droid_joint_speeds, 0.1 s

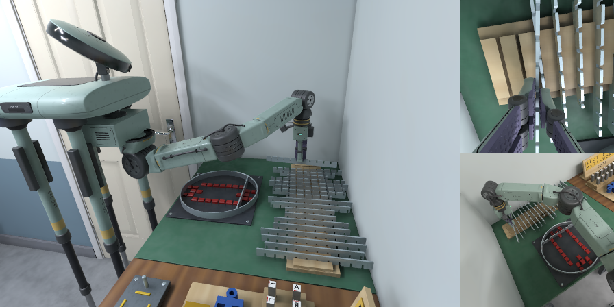R joints 9 104 -84 63 -80 102 -118, 807 246 961, 1 0 -100, -13 -99 0, 4. Torso joints 617. Base. Camera 801 -771 1444, -26 87 -41, 97 25 -7

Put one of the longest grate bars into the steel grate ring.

[0.72, 0.05, 0.16, 1.17, 0.24, -0.07, 1.40, 1.00, 0.001, 0.000, 0.000, 0.00]
